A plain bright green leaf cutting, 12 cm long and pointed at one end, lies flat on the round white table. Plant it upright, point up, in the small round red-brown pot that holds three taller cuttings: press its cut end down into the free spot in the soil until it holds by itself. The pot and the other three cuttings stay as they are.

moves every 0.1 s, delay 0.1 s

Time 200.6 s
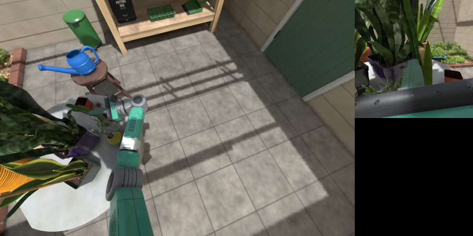C569 R397628307403493475477479595000e455616237

R500501501
hold
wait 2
R500501500
hold
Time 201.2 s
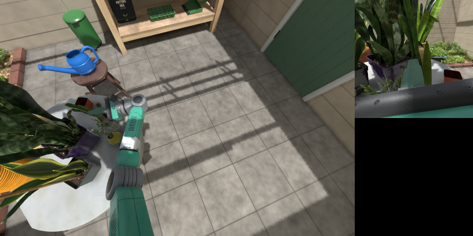C569 R397628308403493475477479595000e455616237

hold
hold
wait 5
R500501500
hold
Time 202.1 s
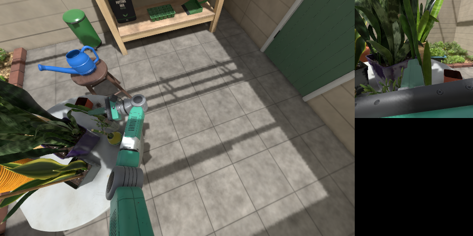C569 R397629308403493475477479595000e455616237

hold
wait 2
R500499500
R500496500
R500494500e500496499
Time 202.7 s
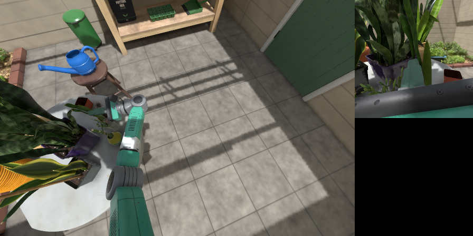C569 R397629308403493475477479595000e455616237

R500495500e501496500
hold
hold
hold
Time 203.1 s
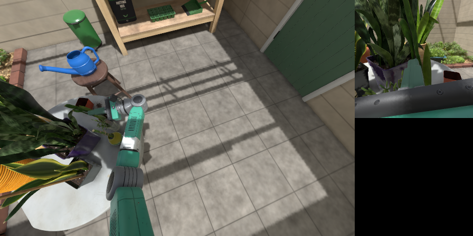C569 R397628308403493475477479595000e455616237

R500500500
hold
R501500500
R502500499
R503500499
R504500498
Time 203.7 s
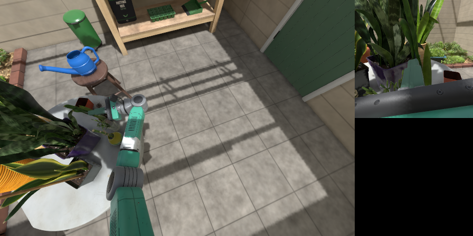C569 R397628308403493475477479595000e455616237

R505500499
R506499499
R509499500
R512498501
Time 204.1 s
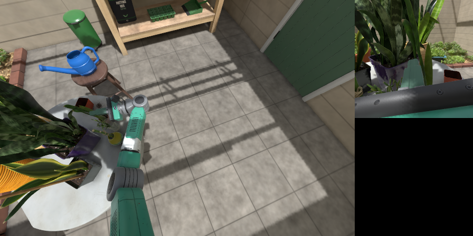C569 R399628307403493475477479595000e455617236

R516498503
R517498505500500500516
R517498505
R514498505500500500518
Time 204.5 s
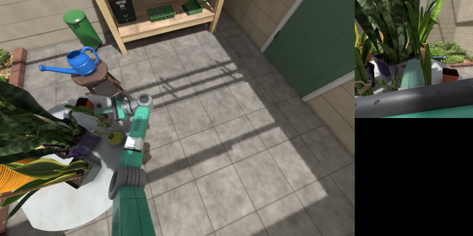C569 R405627308403493475477479595004e457617237

R511498504
R508499503
hold
hold
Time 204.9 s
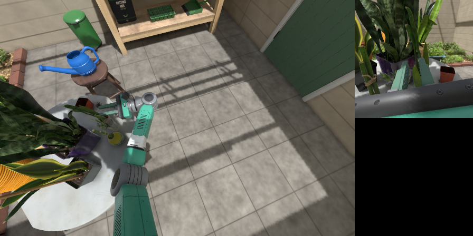C569 R410627310403493475477479595022e459617239

hold
R500499500
R500495500e502496500
R500488500e502489500
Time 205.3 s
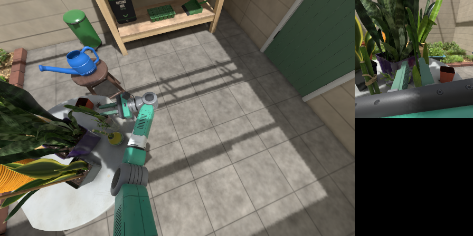C569 R410626310403493475477479595022e459617239

R500482500e501482500
R500477501e500479500
R500473500e498477500
R500475500e499477500
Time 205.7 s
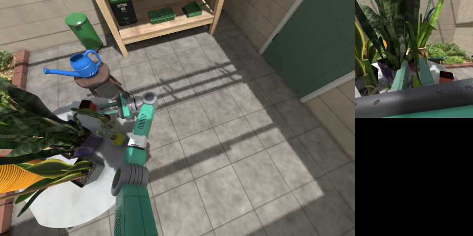C569 R410626310403493475477479595022e459618239

R500477500e500477500
R500478500e500478500
R500478500e500478500
R499478500e500478500
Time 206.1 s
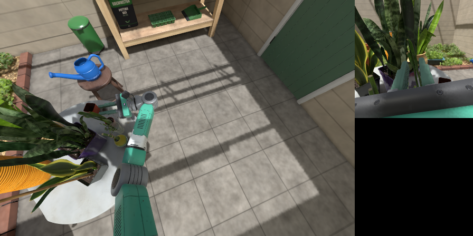C569 R411625310403493475477479595022e459618239

R500478500e500478500
R500479500e500479500
R500479500e500479500
R500479500e500479500
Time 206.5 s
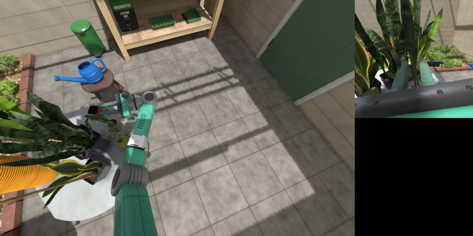C569 R410625310403493475477479595022e459618239

R500480500e500479500
R500481500e501479500
R500486500e503480501
R500492500e502487501
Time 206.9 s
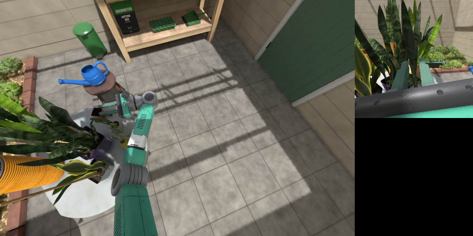C569 R410625310403493475477479595022e459618239

hold
hold
hold
hold
hold
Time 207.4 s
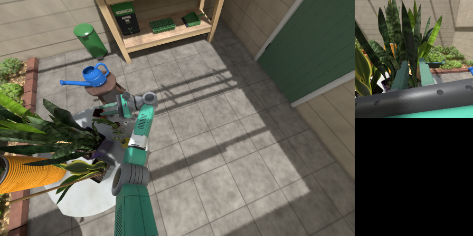C569 R410627310403493475477479595022e459617239

R500496500e500496500
R500490500e500490500
R500483500e500483500
R500477500e500479500
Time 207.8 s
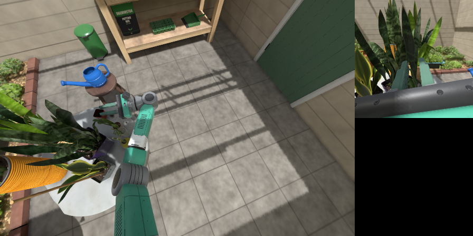C569 R410626310403493475477479595022e459618239

R500472500e498477500
R500474500e498478500
R500477500e499479500
R500479500e500479500
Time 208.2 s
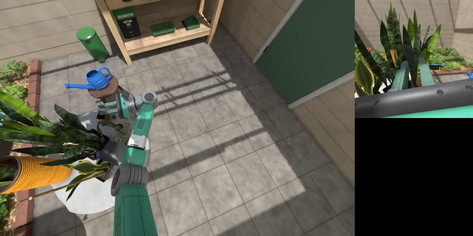C569 R410625310403493475477479595022e459618239

R500479500e500479500
R500481500e501479500
R500479500e500478500
R500478500e500478500
